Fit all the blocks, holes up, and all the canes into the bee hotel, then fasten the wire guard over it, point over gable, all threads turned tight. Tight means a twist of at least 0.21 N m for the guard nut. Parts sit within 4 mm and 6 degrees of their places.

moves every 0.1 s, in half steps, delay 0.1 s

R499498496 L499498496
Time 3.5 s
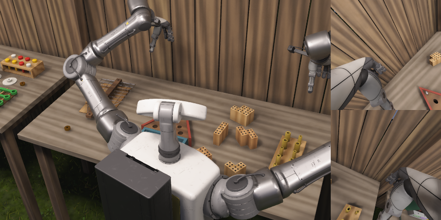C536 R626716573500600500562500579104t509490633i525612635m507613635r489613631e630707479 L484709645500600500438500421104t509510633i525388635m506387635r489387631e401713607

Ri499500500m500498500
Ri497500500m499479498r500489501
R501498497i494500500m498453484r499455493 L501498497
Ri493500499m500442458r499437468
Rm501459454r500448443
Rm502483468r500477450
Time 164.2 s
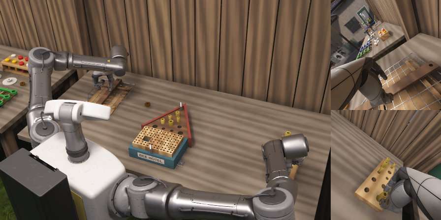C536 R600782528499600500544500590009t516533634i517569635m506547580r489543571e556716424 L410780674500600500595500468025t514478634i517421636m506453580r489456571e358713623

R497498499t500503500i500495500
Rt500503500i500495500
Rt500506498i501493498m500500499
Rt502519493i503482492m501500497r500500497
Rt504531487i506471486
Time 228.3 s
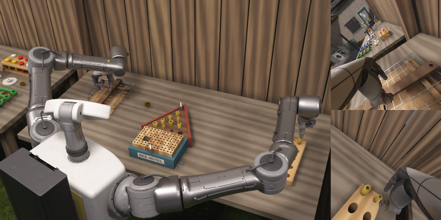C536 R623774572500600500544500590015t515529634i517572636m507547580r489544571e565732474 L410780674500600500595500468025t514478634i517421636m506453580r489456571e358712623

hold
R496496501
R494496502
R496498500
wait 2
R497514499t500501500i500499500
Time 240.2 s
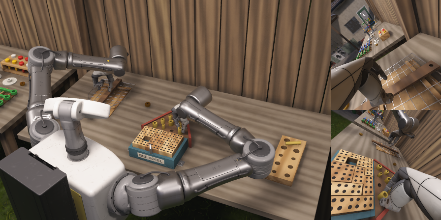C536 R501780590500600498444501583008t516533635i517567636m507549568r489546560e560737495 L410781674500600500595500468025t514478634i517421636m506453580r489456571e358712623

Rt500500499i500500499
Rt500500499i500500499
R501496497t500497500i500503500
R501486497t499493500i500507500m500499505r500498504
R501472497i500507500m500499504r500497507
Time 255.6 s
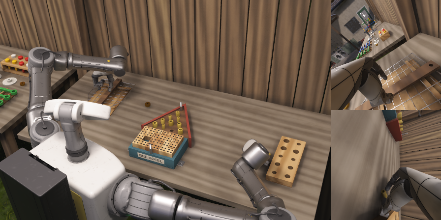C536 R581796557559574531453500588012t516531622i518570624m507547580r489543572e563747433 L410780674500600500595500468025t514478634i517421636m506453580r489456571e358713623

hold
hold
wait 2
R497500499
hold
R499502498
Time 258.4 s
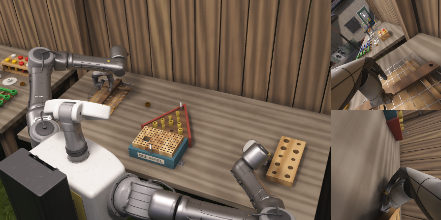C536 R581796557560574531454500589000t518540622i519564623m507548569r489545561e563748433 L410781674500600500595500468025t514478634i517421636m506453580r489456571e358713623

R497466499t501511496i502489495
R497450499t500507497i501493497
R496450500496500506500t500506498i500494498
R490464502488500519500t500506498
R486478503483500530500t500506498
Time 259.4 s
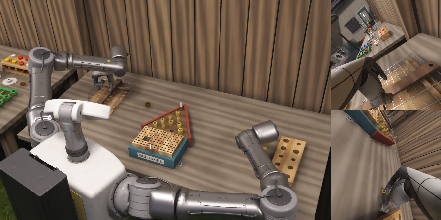C536 R576784558535592516454502589000t518539622i519564623m507548568r489547560e565733441 L410781674500600500595500468025t514478634i517421636m506453580r489456571e358713623

R482484505479500534500t501511496i502490496
R483486506480500533500t501512496i502489495
R485486506480502533500t501514495i502487494
R485488506480502533500t500509497i501491496
R484488504480500533500t501511496i502490495
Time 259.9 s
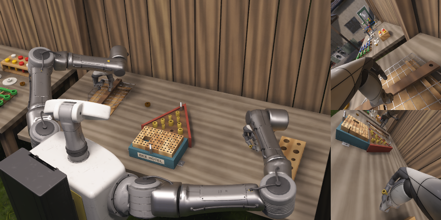C536 R570781559502600497453503588000t518540622i519564623m507548568r489547560e566733455 L410781674500600500595500468025t514478634i517421636m506453580r489456571e358713623

R482488505480500533500t500509496i501491496
R482488505480500533500t500506498i501494498e500502556
R485492506480500533500t500506498
R485490506482500532500t500506498
R482494505481500535500t500506497
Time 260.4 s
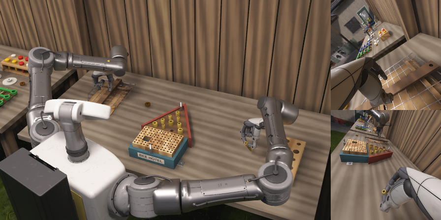C536 R566779560475595482452504588001t518539622i519564624m507548568r489547560e566733465 L410781674500600500595500468025t514478634i517421636m506453580r489456571e358713623

R482494503480500533500t500506498
R482498505480500533500t500506498
R481502505480500533500t500506498
R481508505480500533500t500506498
R484514504485500527500t500506498
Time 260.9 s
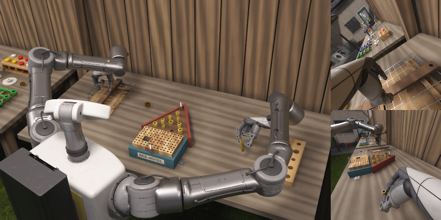C536 R560777561448579467451504587001t518539622i519564624m507548568r489547560e565738478 L410781674500600500595500468025t514478634i517421636m506453580r489456571e358713623

R489522500490500519500t500506498
R492522497493500511500t500506498
Rt500506498
R497500499t500506498
Rt500506498
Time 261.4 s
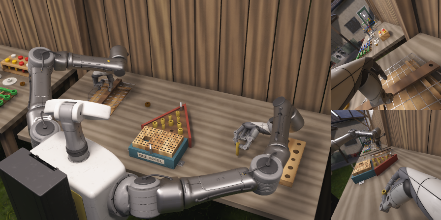C536 R557781561437566460450504587001t518539622i519564624m507548568r489547560e564744483 L410781674500600500595500468025t514478634i517421636m506453580r489456571e358713623

Rt500506498
R499504498t500506498
R499514498t500506498
R499520498t500506498
R499518498501502497500t500506498e499504509
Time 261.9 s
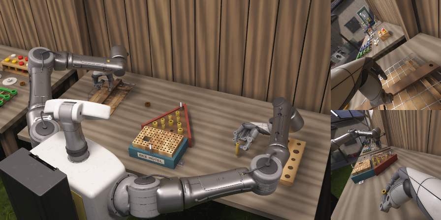C536 R557783561437567460450504587001t518539622i519564624m507548568r489547560e564744484 L410781674500600500595500468025t514478634i517421636m506453580r489456571e358713623

R499514498t500503499i501497499
R499508498t500499500i500499500
R497504499i500501500
hold
Rt500499500i500501500
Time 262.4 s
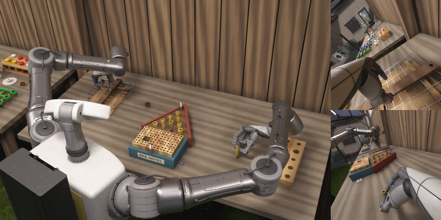C536 R557786562437567461451505587003t518538623i519565624m507548568r489547560e564745483 L410780674500600500595500468025t514478634i517421636m506453580r489456571e358713623

R499500496i500501500
Rt499495500i499505500m500500501
Rt499492499i499508499m500499506r500498505
R500494500t499493500i499506500m500498508
R504486500m500498508r500499506
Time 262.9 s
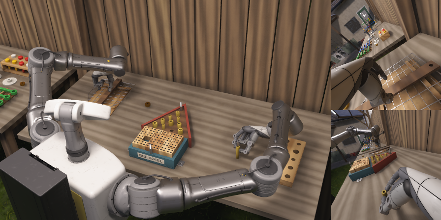C536 R557787562437567461451505587010t517533622i518570624m507548569r489546561e564745483 L410781674500600500595500468025t514478634i517421636m506453580r489456571e358713623

R508474505m499500506r500499506
R514462508t500499500m499501504
R519452512r500499504
R522446513m500500502
R517456511i500500499
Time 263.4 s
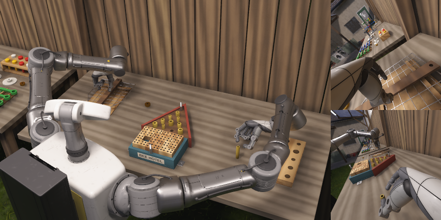C536 R561780564437567461451505587015t516529622i518573624m506547579r489544570e563742487 L410781674500600500595500468025t514478634i517421636m506453580r489456571e358713623

R505478502
hold
R499498496
hold
hold
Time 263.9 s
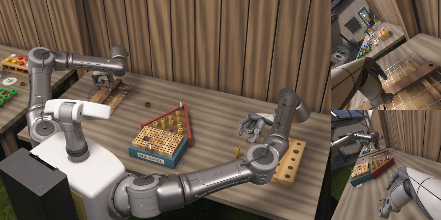C536 R563774565437567461451505587015t516529622i518573623m507547580r489544571e562740491 L410780674500600500595500468025t514478634i517421636m506453580r489456571e358713623

Rt500499501i500501502
Rt498493506i498510508
Rt496480512i498524512
Rt494468510i499529509
Rt495471504i501523503
Ri501514498
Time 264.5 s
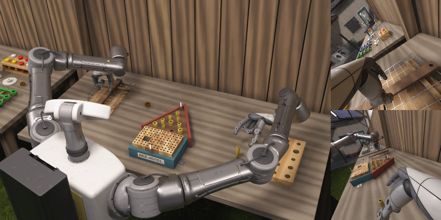C536 R563774565437567461451505587056t511503635i516602636m507547580r489544571e562739491 L410781674500600500595500468025t514478634i517421636m506453580r489456571e358713623

Rt499492498
Ri500503499
hold
R496494495504500494500t501505501i500499500
R491490493512500481500t501509501i500494501e511482466
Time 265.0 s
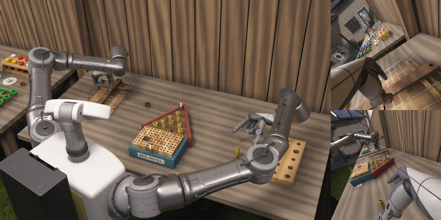C536 R563774565438568461451505587072t509490633i516610635m507547580r489544571e562740491 L410781674500600500595500468025t514478634i517421636m506453580r489456571e358713623

R488486490517500472500t502511500i500491500
R485484489520500469500t502510500i500495499
R485484489520500469500t502509500i500497498
R486484490520500469500t502510500i500496499
R484486491520502469500t502510500i500493500
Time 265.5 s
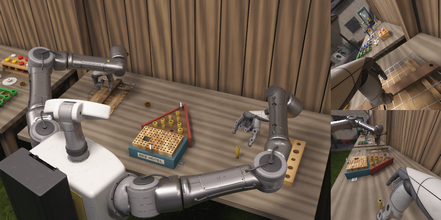C536 R561772564457586473451504587050t511506634i516598636m507547580r489544571e565734477 L410781674500600500595500468025t514478634i517421636m506453580r489456571e358713623

R483488489520502469500t502510500i500490500
R482494487520500469500t502510500i500489500e502478448
R485500489520500469500t502509500i500489500
R488506492520500469500t501508500i500489500
R491512493518500469500t501507500i500489500
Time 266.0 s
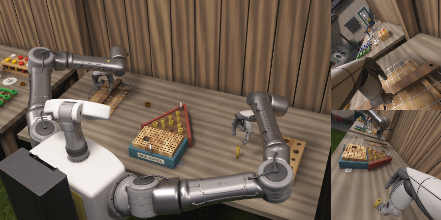C536 R558771562487599491453501588025t514523634i516581636m507547580r489544571e566728459 L410780674500600500595500468025t514478634i517421636m506453580r489456571e358713623

R491516493516500475500t501506500i500495500
R493520494511500485500t500501500i500495500
R495518498506500493500t500502500
R497508499t500504499i500493498m500500499r500500499
R499500498t500500501i500498500m500501500r500499500
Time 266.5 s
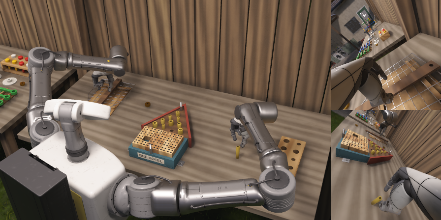C536 R557776562500600500453500588015t515528634i517572635m507547580r489544571e566728454 L410781674500600500595500468025t514478634i517421636m506453580r489456571e358713623

Rt500501500i500498500
Rt500509498i501491498m500500498r500500498
Rt500501500i499501500m500500501r500501500
Rm500500501r500500501
R499500498r500500501
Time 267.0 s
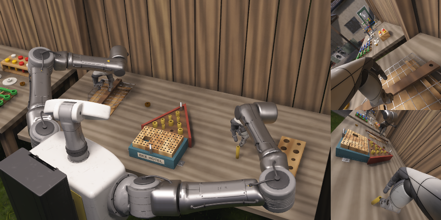C536 R557775562500600500453500588009t516532634i517568635m507547580r489544571e566728453 L410781674500600500595500468025t514478634i517421636m506453580r489456571e358713623

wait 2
R499498498
hold
R499502498t500503500i500498500
R499516496t501506500i500495500
R498530494500502500500
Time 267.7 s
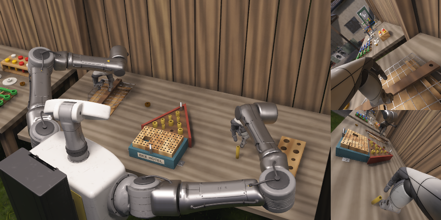C536 R557777562500600500453500588011t515532634i516570635m507547581r489544571e566729453 L410781674500600500595500468025t514478634i517421636m506453580r489456571e358713623

R500534494t501505500i501495500
R499528496t501504500i501495500
R497516499t501504500i501495500
Rt501505500i500497500
R499498498t501509497i501491497m500500499r500500499
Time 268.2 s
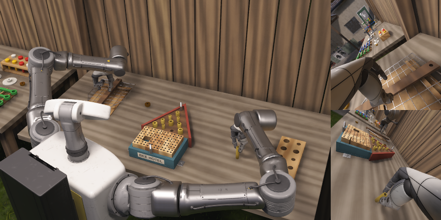C536 R557783561500600500454500589003t516537635i517564636m507547581r489544571e566732453 L410781674500600500595500468025t514478634i517421636m506453580r489456571e358713623

Rt502518493i503481493m500500496r500500497
Rt503526489i505474488r500500497
Rt503525489m500500497r500500497
Rt503526489i505474488m500500497r500500497
Rt503526489m500500497r500500497
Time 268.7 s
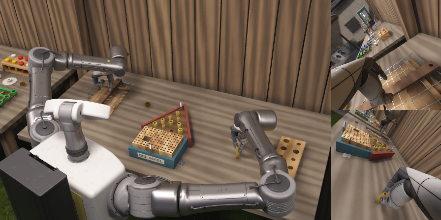C536 R557783561500600500454500589000t517539634i517563635m507548577r489544567e566732453 L410781674500600500595500468025t514478634i517421636m506453580r489456571e358713623

R497494499t503526489m500500497r500500497
R494478500t503526489m500500497r500501497
R487456505t503526489m500500497r500501497
R463440516t503526489m500500497r500501497e498472524
R440434527t503526489m500500497r500501498
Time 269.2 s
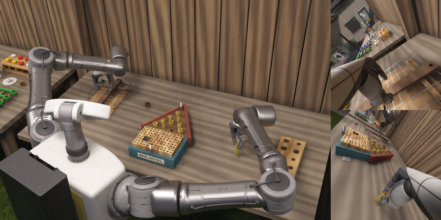C536 R556777562500600500454500589000t517539634i517563635m507548572r489545563e566730453 L410780674500600500595500468025t514478634i517421636m506453580r489456571e358713623

R420440537t503526489m500500497
R411452542t502526489m500501497r500502499
R406466544t502526489
R404472545503500501500t502526489
R404476545t502526489
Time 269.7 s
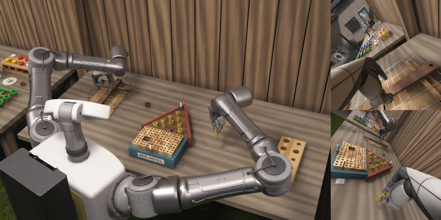C536 R534765573500600500454500589000t517539634i517563635m507549568r489547560e565724464 L410781674500600500595500468025t514478634i517421636m506453580r489456571e358713623

R401474544t502526489e489484573
R401476544t502526489
R403478543t502526489
R404486545t502526489
R406498544503500501500t502526489
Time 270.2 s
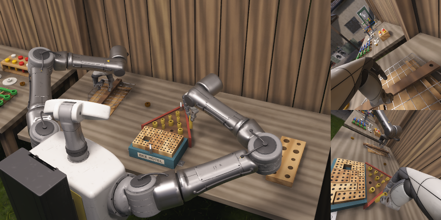C536 R509759585500600500454500589000t517539634i517563635m507549568r489547560e562721483 L410781674500600500595500468025t514478634i517421636m506453580r489456571e358713623

R416520538t502526489
R430538531t502525489
R458544518t502525489i505474488
R482536505t502525489e496520517
R497520497t502525490
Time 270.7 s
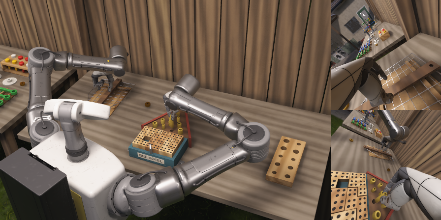C536 R492766594500600501454499589000t517539634i517563635m507549568r489547560e557724500 L410781674500600500595500468025t514478634i517421636m506453580r489456571e358713623

Rt502525490
Rt502525490
Rt502525490
R501500497t503529487i506470485 L499502498
R503502497503498501500t503532485i507468483 L500516494
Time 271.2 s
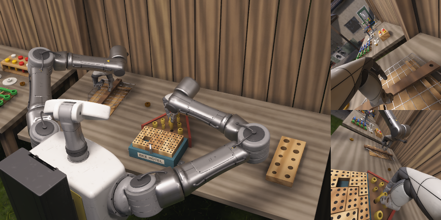C536 R491768594499600501454499589000t517539634i517563635m507549568r489547560e557725500 L410781674500600500595500468025t514478634i517421636m506453580r489456571e358713623

R503504497503498503500t503533485i507467483 L498532490t500499500i499503500
R501508497t503533485 L499536492t501496500i500506500
R499512498t503533485 L499530496
R499514498t503533485 L499522498t501496500i500507499
R501512497t503532485 L501516497t501496500i500506499
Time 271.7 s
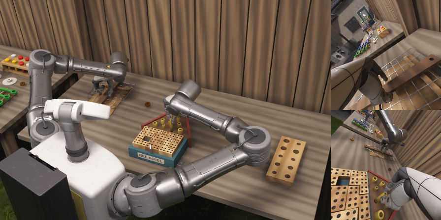C536 R492771594498600503453497588000t517540634i517563635m507549568r489547560e558727499 L410789674500600500595500468019t514475634i517426636m506453580r489456571e358716624

Rt503532485 Li500505500
Rt503532485i507466482 L499500496t501497500i500504500
Rt503532485 Lt500496500i499499500
Rt503532485 Lt500494499i500506498
Rt503532485 Lt502481495i503519494m501500497r500500497
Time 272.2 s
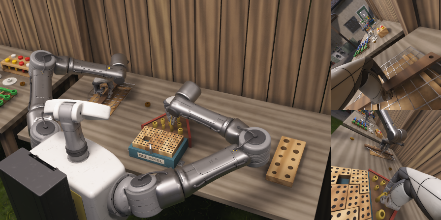C536 R492772594498600503453497588000t517540634i517563635m507549568r489547560e558728499 L410790673500600500595500468014t515471634i516429635m506453580r489456571e358717624

Rt503532485 Lt503471489i506531487
Rt503532485 Lt503467487i506533485m500500496r500500497
Rt503532485 Lt503466487i506533485m500500497r500500497
Rt503532485 Lt503467487m500500497r500500497
Rt503532485 Lt503467487i506533485m500500497r500500497
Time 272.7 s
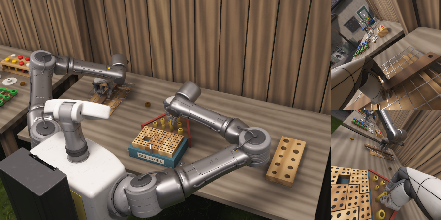C536 R492772594498600502453497588000t517540634i517563635m507549568r489547560e558728499 L409790673500600500595500468011t515470634i518432635m507453575r489456566e358717624

Rt502532485 L501496497t503467487m500500497r500499497
Rt502532485 L503496497t503467487m500500497r500499497
Rt502532485 Lt503467487m500500497r500499497
Rt502532485 Lt503467487m500500497r500499497
Rt502532485 Lt503467487m500499497
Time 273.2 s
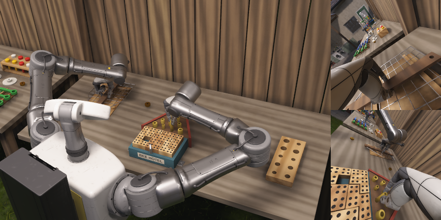C536 R492772594498600502453497588000t517540634i517563635m507549568r489547560e558728499 L410790673500600500595500468011t515470634i517432635m507453570r489455562e358717624

Rt502532485 Lt503467486r500499499
R499510496t502532485 L502482495t503467486m500499499
R499530496t502532485 L506460493t503467487m500499499
R500542496t500517494i503482493 L514446491500508500500t503467487
R501538497t500499500i500499500 L523444487500524500500t503467487
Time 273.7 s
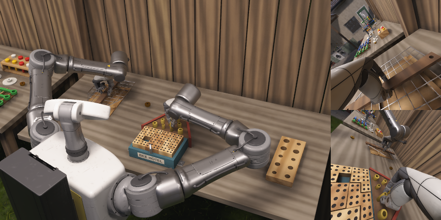C536 R491776594498600502453497588000t517540634i517563635m507549568r489547560e558730500 L411786673500600500595500467011t515469634i517432635m507452568r489454561e358716624

R501524497i500501500 L528450485500534500500t503467487e500476494
L532458483500538500500t503467487
Rt500500499i500500499 L535466480500540500500t503467487
Ri500500499 L539470479499540498500t503467487
R501486497t499496500i499504500m500500501 L540474476499540498500t503467487
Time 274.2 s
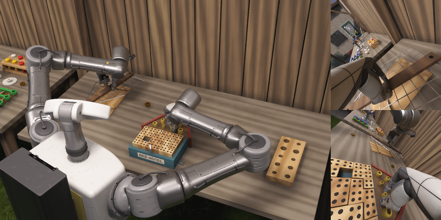C536 R492781594498600502453497588004t516537634i517565635m507549568r489547560e558734500 L419775669500600500580500439011t515469634i517432635m507451567r489454561e357710622

R501462497t499494500i499506500m500500502r500498505 L540476476500540500500t503467487
R514438492500504500500m500498507 L541478474502540499500t503467487
R539420483500508500500t500498500i500501500m500498509r500499506 L543480473502540499500t503467487
R565418475499512498500m500500505r500499506 L542482471499540498500t503467487e506492498
R587428469497514499500t500500501m500501504 L542484471500538500500t503467487e506490498
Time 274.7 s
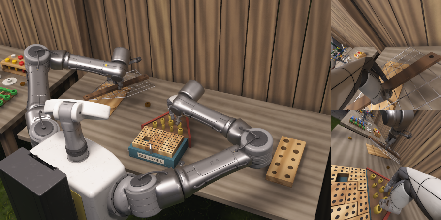C536 R497767592498600503456497590011t515531634i516571635m507547575r489545566e559727497 L430770664500600500553500415011t515469634i517432635m507451567r489454561e356709621

R596440466497514499500m500500502r500499504 L540486470500538500500t503467487
R598444465497514499500m500499504e511466438 L542488469499540498500t503467487
R599452467497514499500m499500502e508472441 L541490467499540498500t503467487
R595464468497514499500m499500502e507482446 L539492468500540500500t503467487
R577488473499512498500 L539492468500540500500t503467487
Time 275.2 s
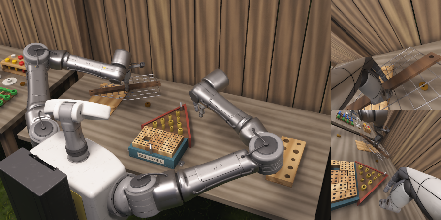C536 R522753584499600501468499595011t515531635i516570635m507547579r489544571e562717480 L441768656500600500520500402011t515469634i517432635m507451567r489454561e356707621

R549512482499508498500m500500501 L539490468499540498500t503467487
R520522490 L536492465499538498500t503467487
L536492465499540498500t503467487
R499502498 L535492463499540498500t503467487
L535492463500540500500t503467487
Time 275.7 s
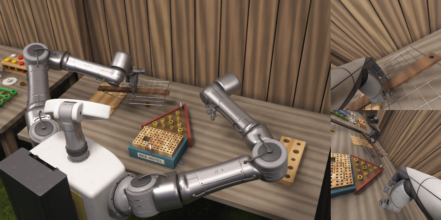C536 R531755581500600501473499596011t515531635i517570635m507547580r489544571e564718473 L451766648500600500483500401011t515469634i517432635m507451567r489454561e356707621

L535492463500540500500t503467487
L534492461499540498500t503467487e506498500
L532492460499540498500t503467487e504496499
L530492461499540498500t503467487
L530492461499540498500t503467487
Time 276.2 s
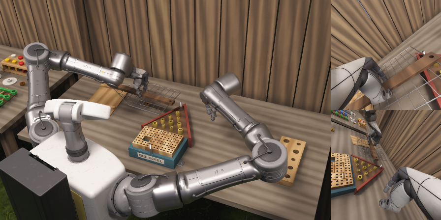C536 R531755581500600500473500596011t515531635i517570635m507547580r489544571e564718473 L460765638499600500449500414011t515469634i517432635m507451567r489454561e357706621

L529492459500538500500t502467487
L530492456500538500500t502467487
L530490456500540500500t502467487
L527492458499540498500t502467487
L527492458499540498500t502467487
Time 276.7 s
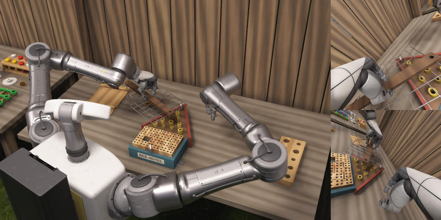C536 R531755581500600500473500596011t515531635i517570635m507547580r489544571e564718473 L468763628499600500422500437011t515469634i517432635m507451567r489454561e359707621

L526492456497540499500t502467487e515492501
L526492456498540501500t502467487
L523490455500538500500t502467487
L523492453500538500500t502467487
L521492454499540498500t502467487
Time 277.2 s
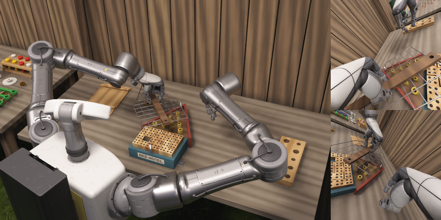C536 R531755581500600500473500596011t515531635i517570635m507547580r489544571e564718473 L475762617499600500405499468011t515469634i517432635m507451567r489454561e362705621

L521492454499540498500t502467487
L521492454500540500500t502467487
L520494452500540500500t502467487
L520496452500540500500t502467487
L518500452498538501500t502467487
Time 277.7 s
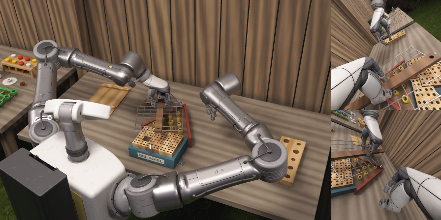C536 R531755581500600500473500596011t515531635i517570635m507547580r489544571e564718473 L481761603500600501400499508011t515469634i517432635m507451567r489454561e369705622

L516504453498540501500t502467487
L515512454499540498500t502467487e536510505
L511518462499532498500t502467487
L507526474500520500500t502467487
L503524486498510501500t502467487
